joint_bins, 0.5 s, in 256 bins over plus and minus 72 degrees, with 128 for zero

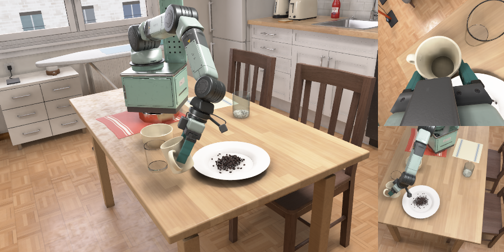R joints -48 70 -15 62 -22 52 126, 543 293 102, 33 -39 -86, -91 -39 -17, 76. Camera 1432 620 609, -87 -29 -40, -28 96 -7

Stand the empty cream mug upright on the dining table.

129 156 121 88 121 162 116 171
